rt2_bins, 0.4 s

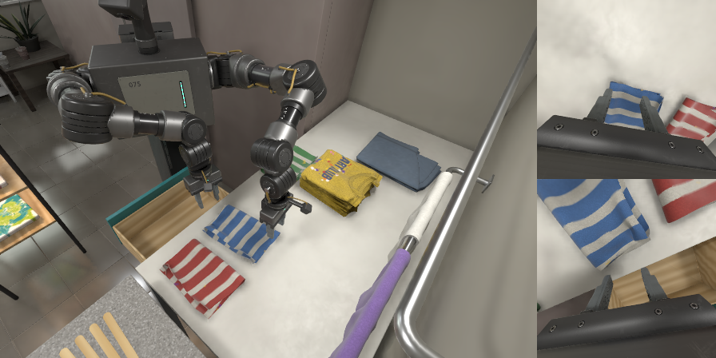R 417 86 893, 9 6 -99, 32 -95 -2, 50. L 601 264 910, 2 2 -100, 61 -79 0, 49. Base. Camera 1065 51 1649, -65 25 -72, 32 95 4

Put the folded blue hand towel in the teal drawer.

0 140 164 123 128 120 172 139 111 124 113 125 130 130 142 128 128 128
